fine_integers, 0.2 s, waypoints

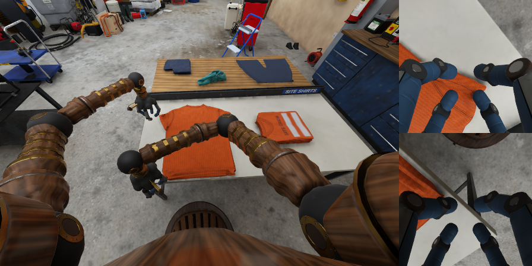R 309 219 127, 0 0 -100, 0 100 0, 40, tips 0 -30 179, 30 0 179, 0 30 179, -30 0 179. L 792 289 129, 0 0 -100, 0 100 0, 40, tips 0 30 179, 30 0 179, 0 -30 179, -29 0 179. Base. Head -5 55. Camera 106 -1 846, 57 -5 -82, -9 -100 0
30868,21899,12691,-12,31387,-42,3996,0,-2980,17877,3024,-16,17877,9,2975,17900,-3026,-9,17851,79228,28861,12913,-49,31395,33,4026,0,3012,17898,2999,-1,17869,4,-2973,17863,-2938,-8,17867,0,0,0,-866,9583

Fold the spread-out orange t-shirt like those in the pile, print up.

31023,21807,12666,-11,31399,-8,3987,0,-3016,17883,3055,-3,17902,23,3039,17880,-3014,-16,17855,79356,28751,12823,-47,31422,73,3987,0,3001,17896,3033,-21,17873,10,-2935,17860,-2956,-9,17931,2216,-968,3,-888,9593
